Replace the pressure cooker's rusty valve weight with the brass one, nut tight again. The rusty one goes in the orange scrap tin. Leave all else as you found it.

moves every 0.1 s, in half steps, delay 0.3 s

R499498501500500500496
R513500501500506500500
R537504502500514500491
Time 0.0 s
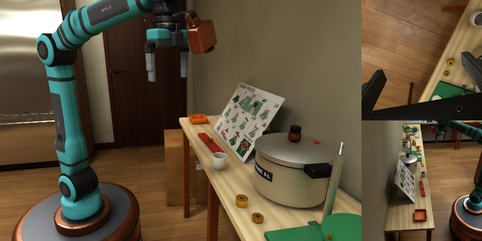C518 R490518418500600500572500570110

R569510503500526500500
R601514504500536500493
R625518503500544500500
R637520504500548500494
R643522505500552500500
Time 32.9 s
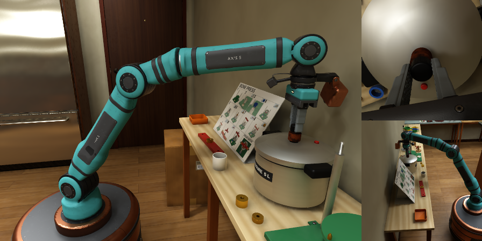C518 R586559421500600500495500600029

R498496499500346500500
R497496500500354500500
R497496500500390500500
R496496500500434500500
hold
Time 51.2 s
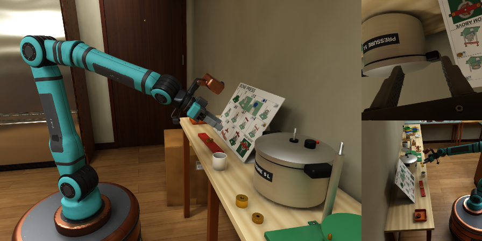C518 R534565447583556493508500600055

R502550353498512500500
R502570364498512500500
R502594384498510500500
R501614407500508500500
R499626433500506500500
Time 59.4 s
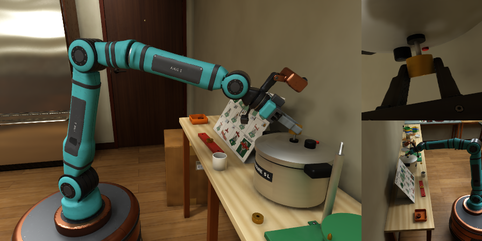C518 R588559420579556475531500595035

R496510500
R496510500
R496510500
R496510500
R496510500500500500513
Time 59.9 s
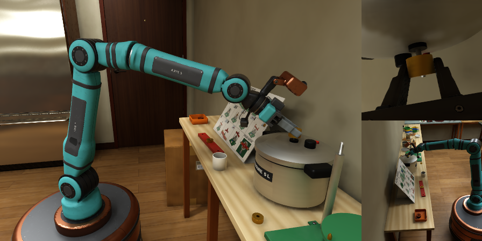C518 R588561420579556475530500595035

hold
hold
hold
hold
hold
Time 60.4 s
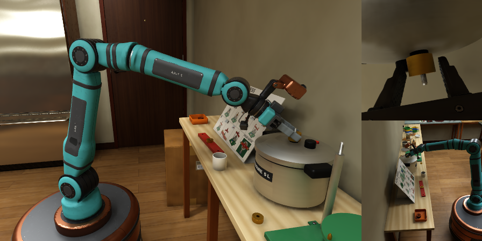C518 R588564420579556475530500595048

R494476502498492506500
R492454504494484510500
R492440504489474516500
R494440504487466519500
R498452502486460523500
R502464500485456524500
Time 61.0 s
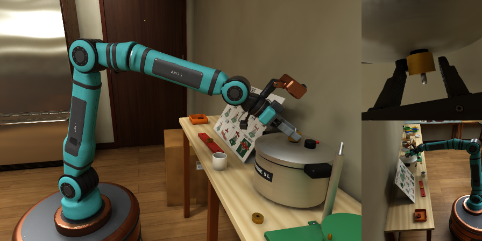C518 R588562420579557476528502596048

R502474498486456524500
R503482495484456525500
R504488493485456525500
R504490493484456524500
R503494493484456524500
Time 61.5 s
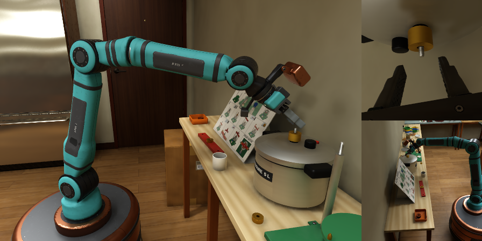C518 R588554420574566489503513599048

R504496491484458526500
R504496488484458526500
R504498489485458526500
R503498488485456526500
R503498490486456527500
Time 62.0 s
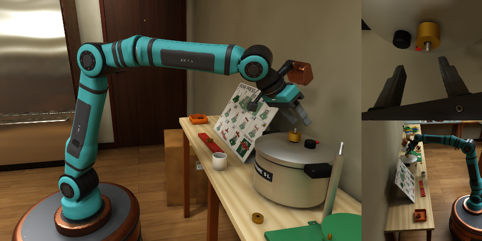C518 R589553419564577501473521594048

R503498490484458526500
R505500488484458526500
R504500487484458524500
R503500486485458525500
R501500486485458526500
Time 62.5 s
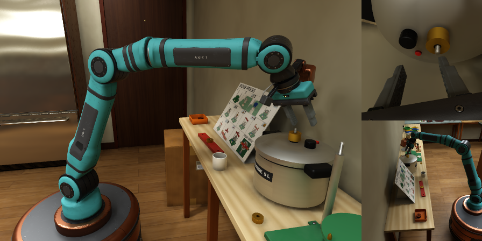C518 R590553417548587508444523580048

R502500486485458526500
R503502486484456527500
R503504486485456525497
R501506486485456526500
R500508487485458525500
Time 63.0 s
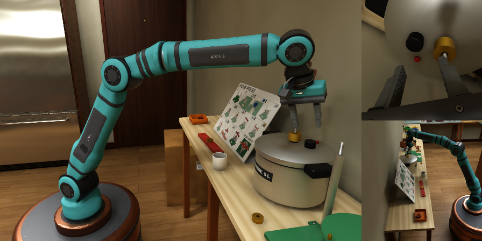C518 R592553414531595510422520559048

R499514487485458526500
R500518487485460524500
R499524490486464523500
R498526492488470519500
R497520495492480512500
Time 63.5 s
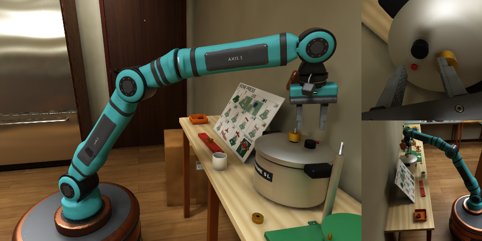C518 R592555412512599506406510533045

R495512497495488507500
R496504499
hold
hold
hold
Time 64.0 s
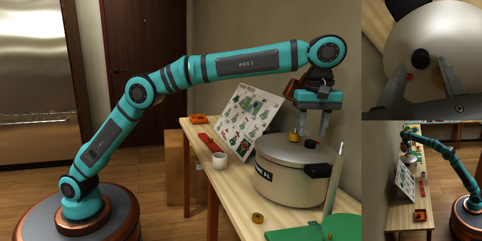C518 R593560410501600500401501514045

R498514500
R500530498500500500497
R502542498
R502540498
R498528500
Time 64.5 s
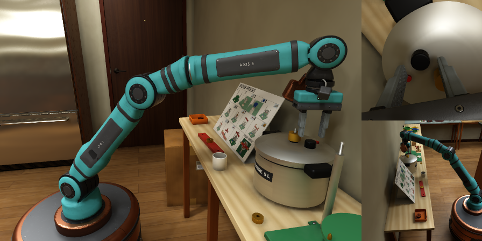C518 R593560410500600500401500514045

R498514500
hold
R498500500500500498473
hold
R496496501
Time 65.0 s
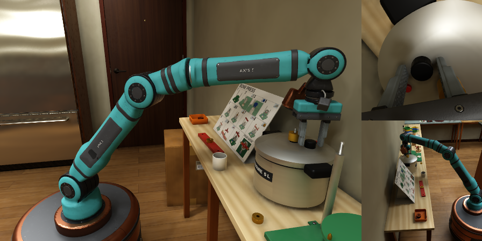C518 R593567410500600500401500514042

hold
hold
hold
R498480500500490500500
R498462500500478500500
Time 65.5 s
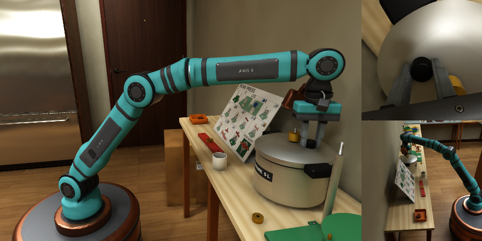C518 R593568410500600500401500514029

R496442501500464500500
R494432503500456500500
R490434509500452500500
R486442516500452500500
R480456529500450500500
R473470537500450500500
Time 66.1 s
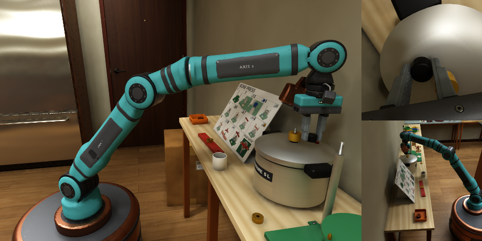C518 R593561410500600500400500499029

R469484545500450500500
R466494549499450502500
R471502543500456500500
R478508532500460500500
R485508517500450500500
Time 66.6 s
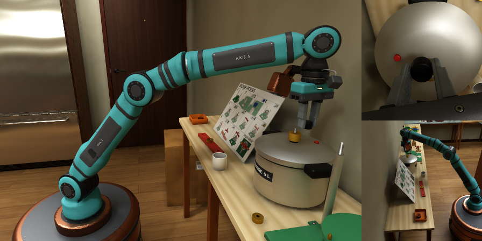C518 R590554415500600500405500468029

R492506507500436500500
R495502504500422500500
R496496502500418500500
R496496502500438500500
R497496500500462500500
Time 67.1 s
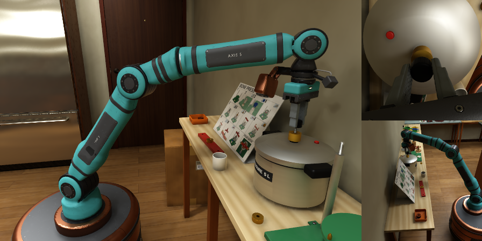C518 R586555420500600500420500440029

hold
R497496499
R496496500500498500500
hold
hold
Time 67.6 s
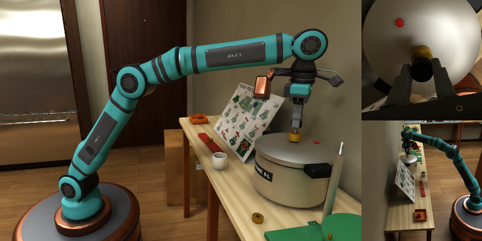C518 R586556421500600500448500415029

hold
R497498499
R497502499
R497506499
R497508499
R497510499
R498510501
R498512501
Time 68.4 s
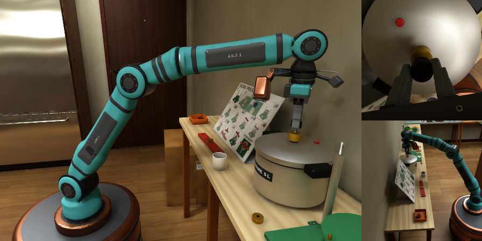C518 R586556421500600500449500414029

R498510501
R497506499
hold
R497500499
hold
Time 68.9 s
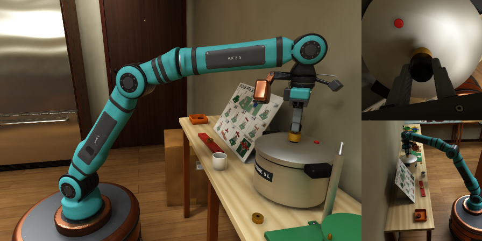C518 R586559421500600500449500414029

hold
R497500499500546500500
R497500499500592500500
R497500499500634500500
R497500500500652500500
R497500500500660500500
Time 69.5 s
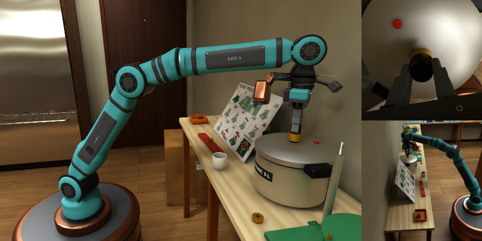C518 R586559421500600500442500419029

R497500501500662500500
R498500499500662500500
R498500500500662500500
R498500500500662500500
R497500499500662500500
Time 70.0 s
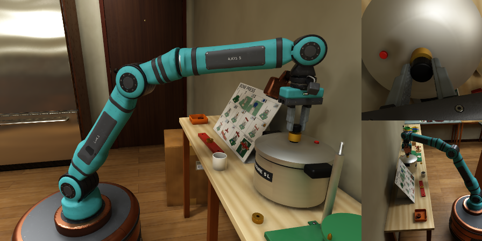C518 R586559421500600500400500502029

R497500499500664500500
R497500500500664500500
R498500499500664500500
R498500499500662500500
R498500500500662500500
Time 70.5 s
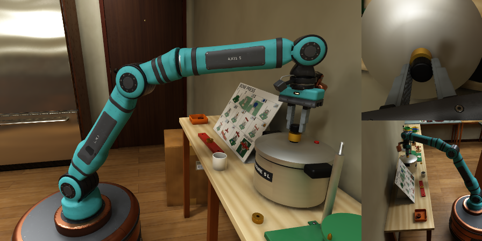C518 R586559421500600500451500587029

R498500500500662500500
R498500500500662500500
R497498499500662500500
R497498500500662500500
R499498499500664500500
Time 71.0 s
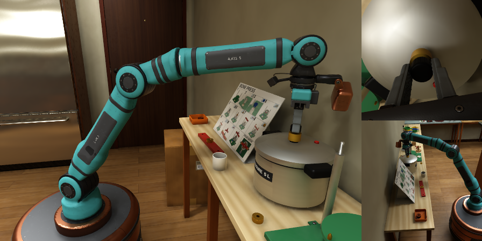C518 R586559421500600500551500586029

R498498499498664499500
R498498499498662499500
R498498500500662500500
R498498498500662500500
R497498499500662500500
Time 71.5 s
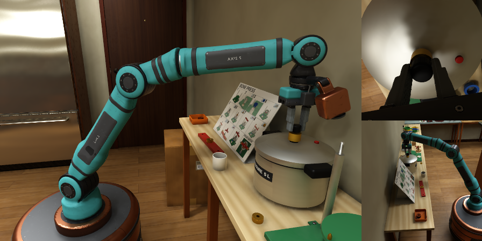C518 R586559421500600500600500499029

R497498499500662500500
R497498500500662500500
R497496500500654500500
R498496499500616500500
hold
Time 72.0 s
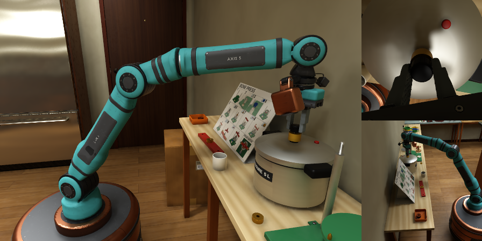C518 R586559421500600500550500413029

hold
hold
hold
hold
hold
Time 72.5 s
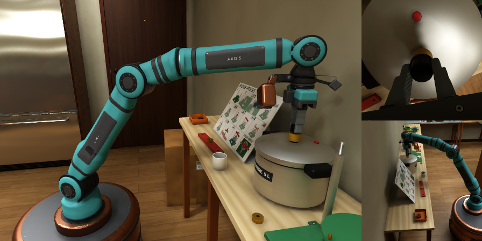C518 R586559421500600500491500400029

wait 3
R498496500500454500513
R498496500500408500500
R498496500500366500500
R496496500498346500500
R496496501498340500500
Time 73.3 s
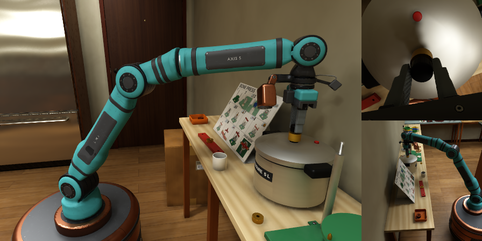C518 R586559421500600500498500400041

R496496500498338499500
R497496500500338500500
R497496500500338500500
R497496499500340500500
R496496501500340500500
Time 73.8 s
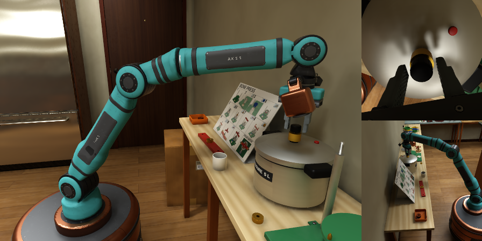C518 R586559421500600500582500443042

R496496500500340498500
R496496501500338498500
R496496499501338498500
R497496501500338500500
R497498500500338500500
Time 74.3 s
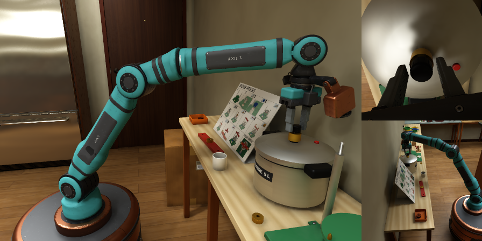C518 R586559421500600500591500542042

R497498500500338500500
R496498500500338500500
R496496499500338500500
R498496500500340500500
R498496501500340500500
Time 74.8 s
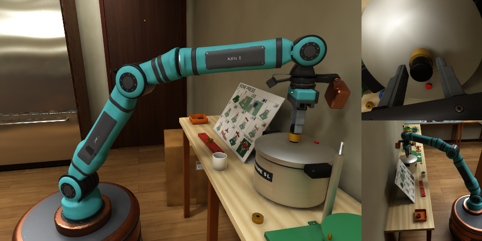C518 R586559421500600500509500600042

R497496501502340501500
R497496500502354501460
R497496500501430502460
R497498499500522500470
R497498499500600500500
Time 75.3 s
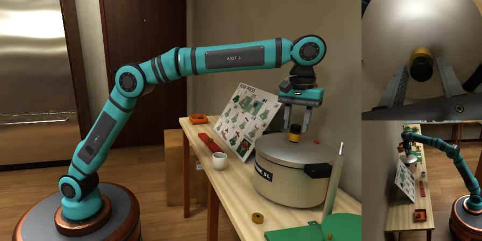C518 R586559421500600500419501558040

R497498499500640500500
R497498499500656500500
R497498500500660500500
R497498500500662500500
R497498501500662500500
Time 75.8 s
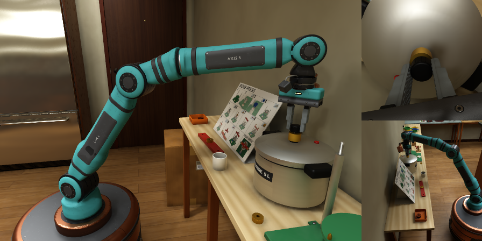C518 R586559421500600500434500575028

R496498501500662500500
R496498500500662500500
R496498501500662500500
R497498499500662500500
R497498500500662500500
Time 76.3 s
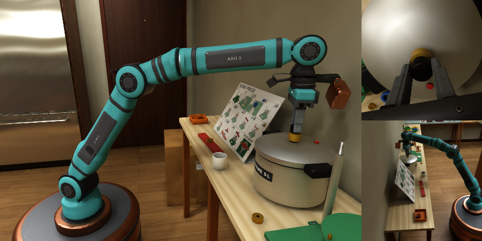C518 R586559421500600500532500595028

R497498500500662500500
R497498501500662500500
R497498501500662500500
R498498500500660500500
R498498500500660500500
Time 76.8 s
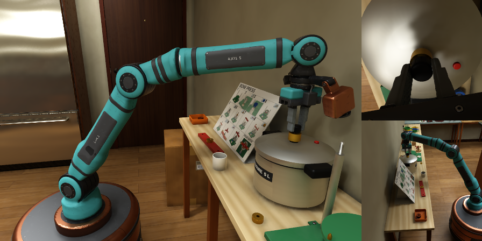C518 R586559421500600500598500519028

R498498501500662500500
R497498499500662500500
R497498500500662500500
R497498500500654500500
R497498501500616500500
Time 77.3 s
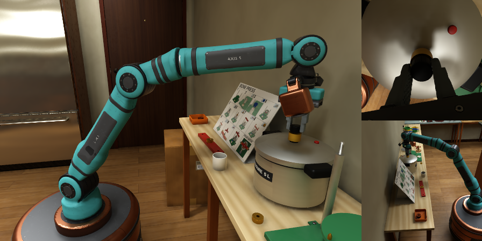C518 R586559421500600500566500425028

hold
hold
hold
hold
hold
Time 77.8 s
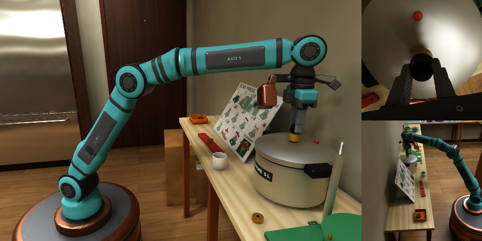C518 R586559421500600500492500400028

R498498500500454500514
R498498500500408500500
R498498500500366500500
R496496500500348500500
R496494499498342500500
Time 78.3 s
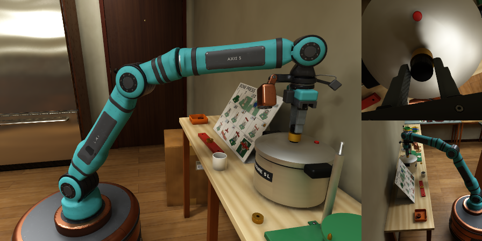C518 R586559421500600500498500400042

R496496500498340499500
R497496500498338499500
R497496500500338500500
R497496499500338500500
R498496499500338500500
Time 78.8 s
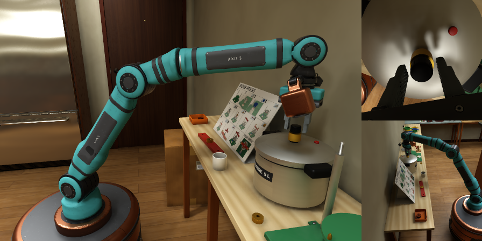C518 R586559421500600500582500442042

R496496500500338500500
R496496500500338498500
R496496501501338498500
R497498501501340498500
R497498500500340500500
